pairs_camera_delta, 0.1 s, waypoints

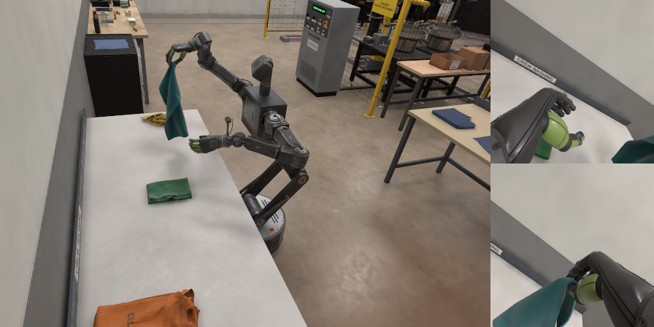R -392 -532 1778, -52 80 30, -74 -25 -62, 0, tips 14 44 122, 21 58 125, 4 59 125, -12 54 122, -28 56 109. L -242 -120 1639, -68 -16 71, 71 -36 60, 45, tips 15 -17 124, 21 -77 125, 4 -77 125, -13 -78 122, -28 -79 110. Base. Camera 2001, 8 -81 -58

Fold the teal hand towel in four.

R: position x=-1 y=+0 z=+1 rotation rx=+0.2 ry=-0.1 rz=+0.0 grip=-1 thumb thumb_x=+3 thumb_y=+9 thumb_z=-4 index index_x=-1 index_y=-8 index_z=-3 middle middle_x=+0 middle_y=-3 middle_z=-2 ring ring_x=+0 ring_y=+1 ring_z=+0 little little_x=+0 little_y=+1 little_z=+0 | L: position x=+0 y=+0 z=+0 rotation rx=-0.1 ry=+0.2 rz=-0.2 grip=+1 thumb thumb_x=+0 thumb_y=+0 thumb_z=+0 index index_x=+0 index_y=-1 index_z=+0 middle middle_x=+0 middle_y=-1 middle_z=+0 ring ring_x=+0 ring_y=+0 ring_z=+0 little little_x=+0 little_y=+0 little_z=+0 | base forward=-1 left=+1 turn_left=+0.0
